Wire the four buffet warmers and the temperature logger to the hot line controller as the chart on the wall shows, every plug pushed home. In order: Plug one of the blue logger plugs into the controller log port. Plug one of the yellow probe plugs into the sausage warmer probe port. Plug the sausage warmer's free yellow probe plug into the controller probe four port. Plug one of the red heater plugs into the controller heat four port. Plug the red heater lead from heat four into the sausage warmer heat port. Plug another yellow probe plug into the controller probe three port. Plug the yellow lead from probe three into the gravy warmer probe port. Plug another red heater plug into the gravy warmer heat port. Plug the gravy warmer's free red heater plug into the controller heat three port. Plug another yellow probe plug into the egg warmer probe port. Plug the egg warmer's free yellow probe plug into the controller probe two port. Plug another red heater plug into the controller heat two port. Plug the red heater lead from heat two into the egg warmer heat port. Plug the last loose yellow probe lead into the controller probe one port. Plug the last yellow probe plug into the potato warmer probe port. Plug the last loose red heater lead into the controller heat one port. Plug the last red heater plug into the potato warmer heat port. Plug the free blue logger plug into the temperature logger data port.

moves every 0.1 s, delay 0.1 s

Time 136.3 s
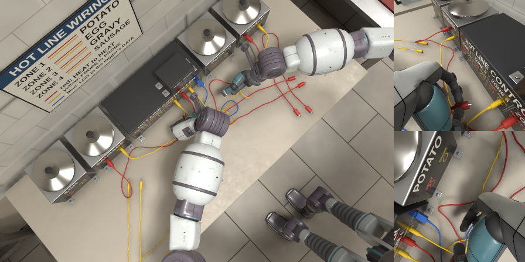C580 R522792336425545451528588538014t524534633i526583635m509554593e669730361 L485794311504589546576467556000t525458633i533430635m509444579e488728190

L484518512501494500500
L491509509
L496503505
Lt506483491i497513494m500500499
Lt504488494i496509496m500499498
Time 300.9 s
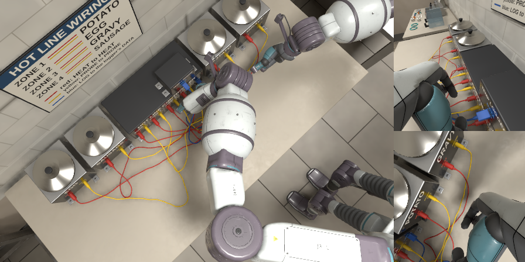C580 R551774352427550454532585542028t524525634i525591635m509554593e692721395 L493769325487592538571482568028t524475633i524408635m509446593e517680216

R544503500506499494500 L509506445516510477500e508510403
R537504500505500495500 L510513442516510475500e515513406
R528503500504500497500 L511516440517511473500e521517411
R516502500 L509518447514510476500e521522428
R506501500501499498500 L505514460511507482500
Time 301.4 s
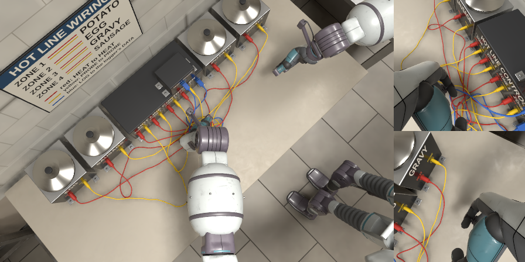C580 R571775352431560459538577551028t524524634i525592635m509554593e705717397 L500772298530575560563438546029t524476633i524408635m509446593e521686169

L503509478506505490500
hold
L501501500501501499500
L500500501500500499500
L500500499
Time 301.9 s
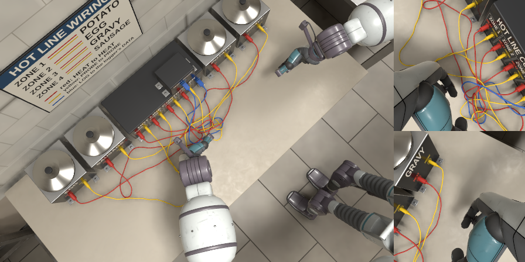C580 R572776353433562459539576552029t524524634i525592635m509554593e705717397 L502776288546562564554424535029t524476633i524408635m509446593e525691156

hold
hold
hold
hold
hold
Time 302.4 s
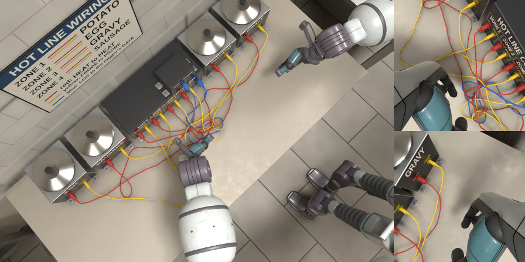C580 R572776352433562459539576552029t524524634i525592635m509554593e705717397 L502776287546562564554423535029t524476633i524408635m509446593e526691156

hold
hold
hold
hold
hold
